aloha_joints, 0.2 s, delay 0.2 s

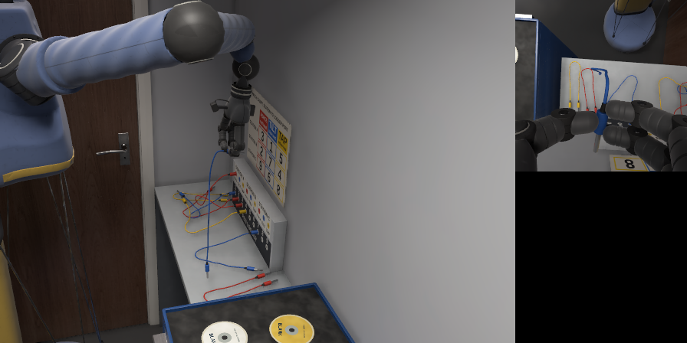R joints 132 59 -129 123 -80 23 68, 576 -390 484, -14 3 -99, 17 98 1, 6, tips 0 -15 159, 15 14 160, -15 13 160. Torso joints 946. Base. Camera -64 -1661 1144, 45 77 -45, 88 -48 6
[2.296, 1.022, -2.258, 2.155, -1.389, 0.400, 1.195, 0.04, 0.000, -0.015, 0.159, 0.015, 0.014, 0.160, -0.015, 0.013, 0.160, 0.946, 0.000, 0.000, 0.000]

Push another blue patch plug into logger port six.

[2.190, 0.982, -2.255, 2.164, -1.327, 0.286, 1.238, 0.00, 0.000, -0.008, 0.155, 0.015, 0.011, 0.158, -0.015, 0.006, 0.157, 0.946, 0.000, 0.000, 0.001]
